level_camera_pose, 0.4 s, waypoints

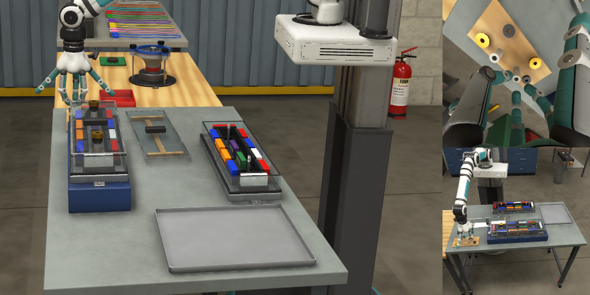R -407 651 2120, 0 100 0, 10 0 -100, 31, tips 0 -23 147, 109 -35 133, 13 19 147, -14 19 147, -112 -36 130. Base. Camera 1583, 2 35 94, 100 -5 0
R398663780500600500510500400031t500500500i500500500m500500500r500500500l500500500 B500500500

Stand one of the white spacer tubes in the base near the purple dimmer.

R399663780500600500511500401031i502499498m501500500r499500500l499499499
